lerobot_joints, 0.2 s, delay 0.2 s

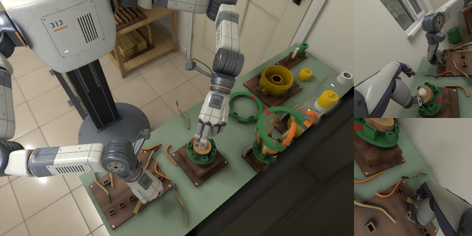R joints 64 26 -70 87 -128 77 -146, 598 -72 28, -20 -11 -97, 90 37 -23, 3, tips 17 32 107, 19 55 108, 7 44 67, -10 41 60, -21 40 54. L joints 74 53 -72 99 95 -42 -17, 607 138 169, 18 -26 -95, -55 78 -31, 67, tips 15 -5 124, 23 -85 125, 6 -89 125, -10 -40 66, -22 -39 60. Torso joints 637. Base. Camera 836 -132 812, -43 32 -85, 60 80 0
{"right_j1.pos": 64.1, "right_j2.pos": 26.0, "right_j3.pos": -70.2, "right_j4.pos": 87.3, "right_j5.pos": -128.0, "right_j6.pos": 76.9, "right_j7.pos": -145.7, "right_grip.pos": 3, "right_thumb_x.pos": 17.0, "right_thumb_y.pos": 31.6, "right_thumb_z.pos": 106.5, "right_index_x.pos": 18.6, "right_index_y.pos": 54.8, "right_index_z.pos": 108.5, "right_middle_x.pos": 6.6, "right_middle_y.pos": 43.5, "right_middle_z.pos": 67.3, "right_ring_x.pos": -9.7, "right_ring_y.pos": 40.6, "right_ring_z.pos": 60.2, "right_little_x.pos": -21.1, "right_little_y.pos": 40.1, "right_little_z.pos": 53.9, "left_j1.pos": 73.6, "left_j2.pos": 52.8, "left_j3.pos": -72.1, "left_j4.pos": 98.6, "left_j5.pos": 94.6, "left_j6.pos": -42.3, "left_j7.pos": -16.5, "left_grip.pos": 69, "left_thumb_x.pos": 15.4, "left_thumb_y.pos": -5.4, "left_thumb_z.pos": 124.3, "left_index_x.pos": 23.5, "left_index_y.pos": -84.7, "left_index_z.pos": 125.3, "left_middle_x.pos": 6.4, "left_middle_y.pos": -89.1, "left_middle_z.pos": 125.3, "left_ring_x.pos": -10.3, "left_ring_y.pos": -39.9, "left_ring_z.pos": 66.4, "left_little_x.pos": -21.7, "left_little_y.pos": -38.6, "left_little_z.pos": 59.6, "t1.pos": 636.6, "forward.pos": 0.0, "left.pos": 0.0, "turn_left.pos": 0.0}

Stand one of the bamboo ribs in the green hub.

{"right_j1.pos": 69.7, "right_j2.pos": 26.5, "right_j3.pos": -67.1, "right_j4.pos": 90.5, "right_j5.pos": -123.8, "right_j6.pos": 84.0, "right_j7.pos": -142.2, "right_grip.pos": 0, "right_thumb_x.pos": 16.9, "right_thumb_y.pos": 32.4, "right_thumb_z.pos": 105.9, "right_index_x.pos": 19.2, "right_index_y.pos": 51.9, "right_index_z.pos": 106.9, "right_middle_x.pos": 6.5, "right_middle_y.pos": 43.5, "right_middle_z.pos": 67.2, "right_ring_x.pos": -9.8, "right_ring_y.pos": 40.8, "right_ring_z.pos": 60.1, "right_little_x.pos": -20.2, "right_little_y.pos": 39.9, "right_little_z.pos": 53.9, "left_j1.pos": 76.6, "left_j2.pos": 50.6, "left_j3.pos": -75.7, "left_j4.pos": 101.0, "left_j5.pos": 91.5, "left_j6.pos": -45.2, "left_j7.pos": -27.5, "left_grip.pos": 33, "left_thumb_x.pos": 14.7, "left_thumb_y.pos": -23.6, "left_thumb_z.pos": 124.5, "left_index_x.pos": 23.5, "left_index_y.pos": -65.2, "left_index_z.pos": 125.4, "left_middle_x.pos": 6.3, "left_middle_y.pos": -69.6, "left_middle_z.pos": 125.3, "left_ring_x.pos": -10.3, "left_ring_y.pos": -40.0, "left_ring_z.pos": 66.6, "left_little_x.pos": -22.3, "left_little_y.pos": -39.0, "left_little_z.pos": 60.2, "t1.pos": 636.5, "forward.pos": -0.1, "left.pos": 0.0, "turn_left.pos": 0.0}
